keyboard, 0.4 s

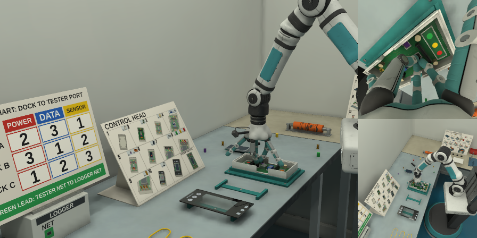R 295 566 1532, 0 100 0, 58 0 81, 2, tips 0 -8 147, 113 -37 129, 7 7 147, -6 7 147, -113 -37 130. Base. Camera 616, -1 25 97, 100 3 0

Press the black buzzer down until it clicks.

> f13 s1 x2 thumb 0 3 -1 index -3 1 3 middle -1 -3 -2 ring 2 -3 0 little 2 1 2
